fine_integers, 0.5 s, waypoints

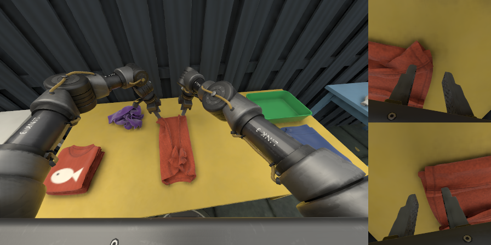R 690 7 867, 6 22 -97, -99 -13 -9, 36. L 668 158 867, 11 -19 -97, 99 14 9, 40. Base. Camera 127 -1 1418, 65 0 -76, 0 -100 0
68993,692,86676,-22149,19168,1464,3575,66772,15756,86746,19332,21962,-1060,3973,0,0,0

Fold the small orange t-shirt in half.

68120,-883,86703,-21872,19463,1402,3575,66262,14202,86662,19624,21711,-1110,3973,810,14,346
